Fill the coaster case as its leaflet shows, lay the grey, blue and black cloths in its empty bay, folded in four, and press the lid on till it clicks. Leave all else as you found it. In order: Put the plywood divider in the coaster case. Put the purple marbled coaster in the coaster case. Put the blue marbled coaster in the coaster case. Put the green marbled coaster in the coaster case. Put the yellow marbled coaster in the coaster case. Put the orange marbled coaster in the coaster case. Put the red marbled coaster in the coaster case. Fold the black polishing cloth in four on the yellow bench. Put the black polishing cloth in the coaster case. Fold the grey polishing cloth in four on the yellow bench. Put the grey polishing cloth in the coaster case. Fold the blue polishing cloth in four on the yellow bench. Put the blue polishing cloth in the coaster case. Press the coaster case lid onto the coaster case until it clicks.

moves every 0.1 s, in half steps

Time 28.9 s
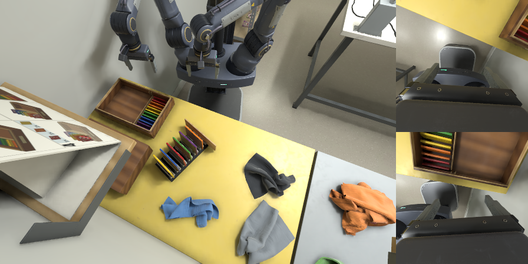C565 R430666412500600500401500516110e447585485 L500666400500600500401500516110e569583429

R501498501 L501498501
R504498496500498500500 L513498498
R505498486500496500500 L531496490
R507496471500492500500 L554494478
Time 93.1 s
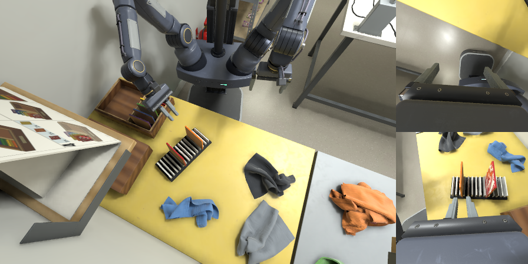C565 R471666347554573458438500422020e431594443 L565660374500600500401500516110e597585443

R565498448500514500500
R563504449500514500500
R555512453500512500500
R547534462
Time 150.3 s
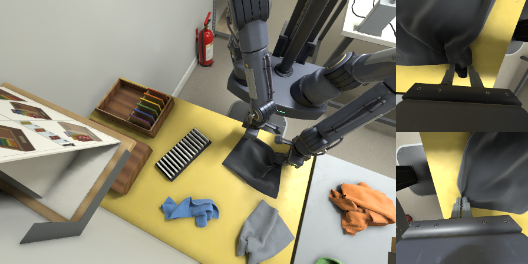C565 R551698338500600500457500410003e530572373 L588697310500600501543499590034e626572327

L501498501
hold
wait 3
L503488503
L504474504500500500505
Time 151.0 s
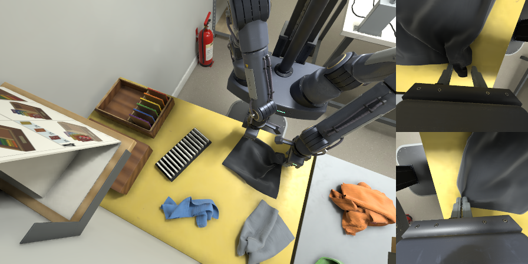C565 R551698338500600500457500410003e530572373 L588696310500600501543499590045e627572328

L506458505
L507448507
L515446508
L522450509
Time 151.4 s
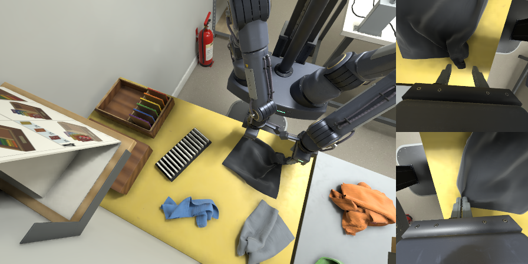C565 R551698338500600500457500410003e530572373 L590687311500600501543499590050e634567334

L528452511
L528454514
L523462513
L516472509
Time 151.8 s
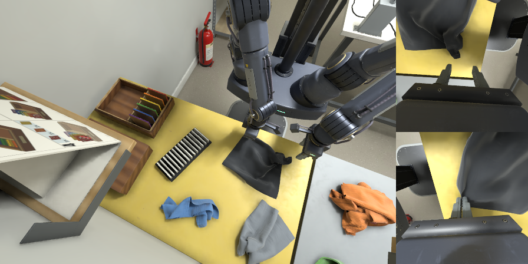C565 R551698338500600500457500410003e530572372 L596678313500600501543499590050e642563341

L509484505
hold
hold
hold
hold
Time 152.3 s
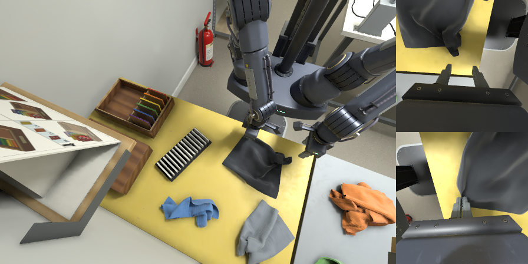C565 R551698338500600500457500410003e530572372 L597676313500600501543499590050e644563343

R500498503500500500531
hold
hold
hold
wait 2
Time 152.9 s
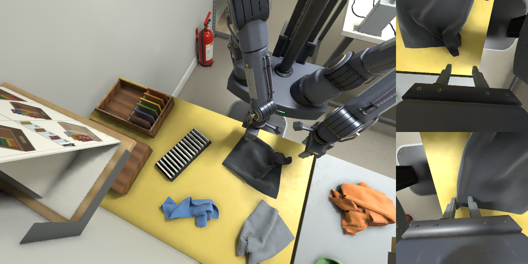C565 R551698338500600500457500410034e530572373 L597676313500600501543499590050e644563343

hold
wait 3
R500486500 L494500492
R501468499 L484500478
R501448499 L474500463
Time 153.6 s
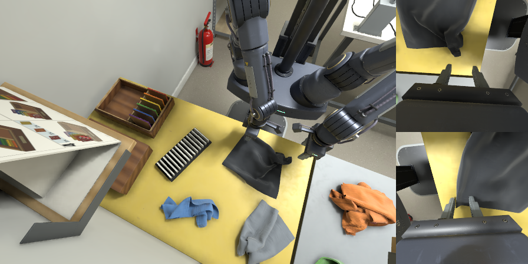C565 R551695338500600500457500410034e529571375 L595676311500600501543499590050e643563341

R500440497 L466502457
R492448488500502500500 L464502453
R480462477500506500500 L463502451
R468484464500508500500 L463504451
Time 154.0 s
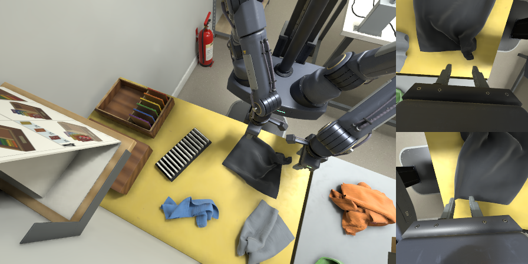C565 R550684335500600500455500411034e526567382 L588677301501600501543499590050e637567334

R458500454500510500500 L463506451497500500494e461520471
R453506450500512500500 L464512453e460522470
R453506450500512500497 L463518454499502501490e461526466
R454506449500512500497 L465522455
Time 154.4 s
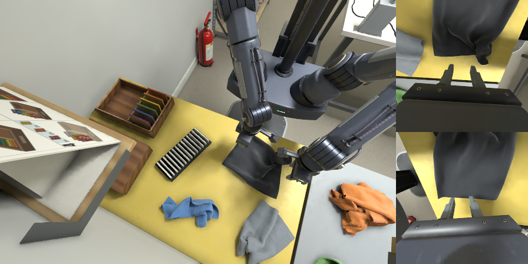C565 R541685325500600500448500414034e522571377 L581679291501600500543499590040e629571328

R454506449500512500500 L463524454499500501495
R455506452500512500500 L463522457
R453504450499512501500 L463522457497500500496
R454506449499510501500 L466524460
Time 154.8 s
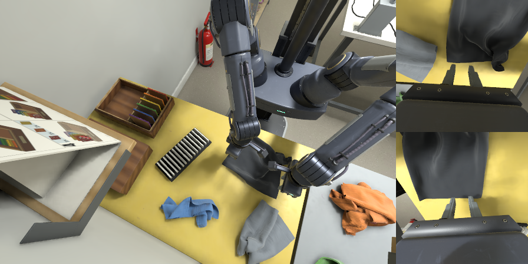C565 R531686314500600501441501419031e519576372 L573684281500600500544500590031e622578321

R458510454499510499500 L471530464
R473532471 L483542477
R490552491 L494552492
R500554503 L501548501
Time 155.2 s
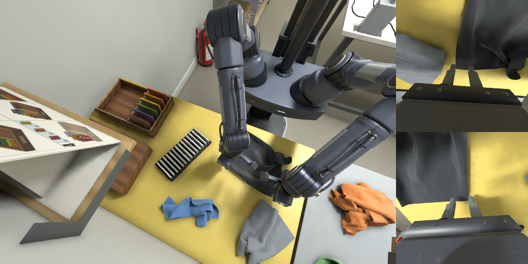C565 R525693308501600501438501422031e517582366 L569693276500600500544500590031e616585316

R503540503499500501500 L502536504
R501518501 L500516503
hold
L501498501
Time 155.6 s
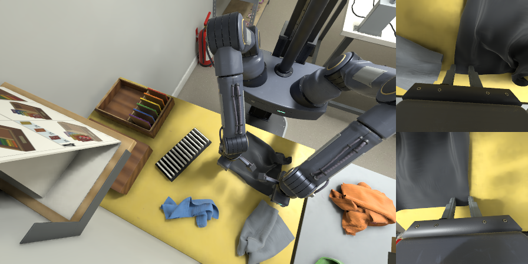C565 R525698308500600500438500422031e517584363 L569698276500600499544501590031e615587314

R501498501
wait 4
L499502501
L500504500
L501504501
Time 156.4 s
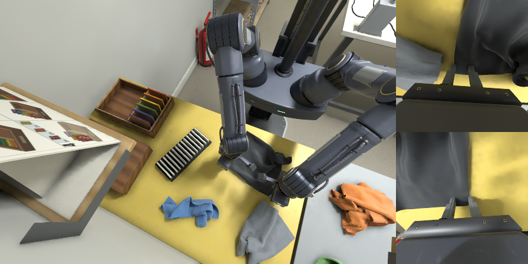C565 R525698308500600500438500422031e517584363 L569698276500600499544501590031e615588314

L501504501500500500493
hold
hold
L500498503500500500490
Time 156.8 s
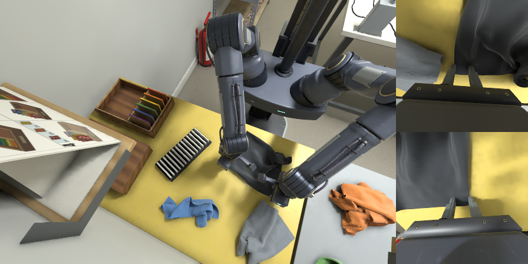C565 R525698308500600500438500422031e517584363 L569699276500600499544500590024e615588314

L500500503500500500490
L500504503500500500503
L501504501
hold
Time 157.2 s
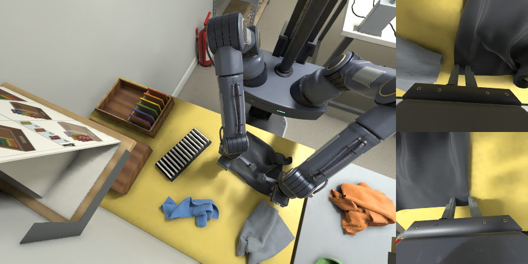C565 R525698308500600500438500422031e517584363 L569699276500600499544500590017e614588314

hold
hold
L500504503500500500492
hold
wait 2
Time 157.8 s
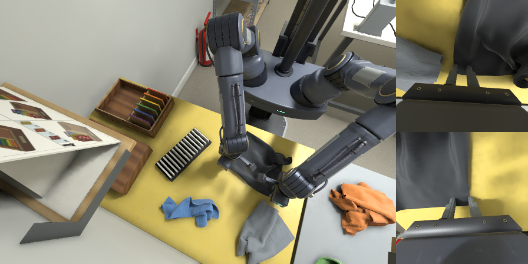C565 R525698308500600500438500422031e517584363 L569699276500600499544500590016e614588313

hold
hold
L501504501500500500493
hold
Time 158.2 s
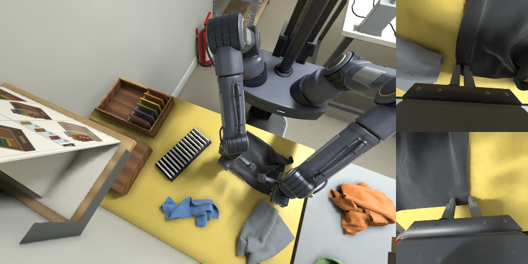C565 R525698308500600500438500422031e517584363 L569699276500600499544501590008e614588313

hold
hold
L503504503500500500495
hold
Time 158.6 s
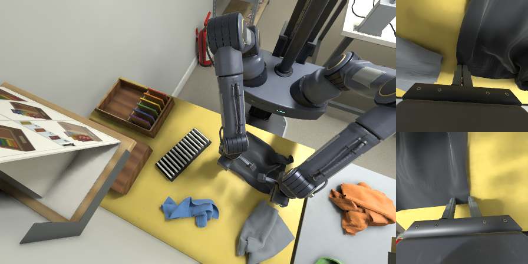C565 R525698308500600500438500422031e517584363 L569699276500600499544501590002e614588313

hold
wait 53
R500492503 L502498504
R499486504 L500490506
R499476504 L500476506
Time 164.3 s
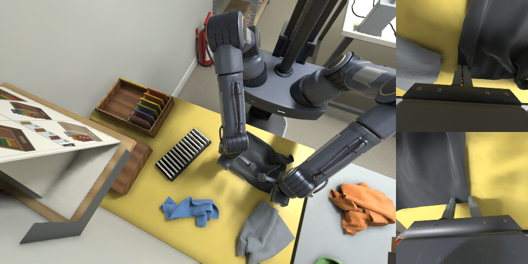C565 R525696308500600500438500422031e517584364 L569698276500600499544500590002e615588314

R499470504 L499464507
R498466506 L501460508
R498468506500500500503 L501462508
R499468507495500493500 L501462508
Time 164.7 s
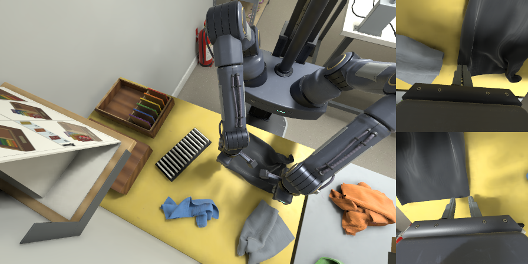C565 R524691309500600500438500422031e517580368 L569691278500600499544501590002e617584317

R499468507491498486506 L499462507
R495468509488496484500 L498460509
R498468509486494482509 L498460509
R498468509486494482500 L501462508
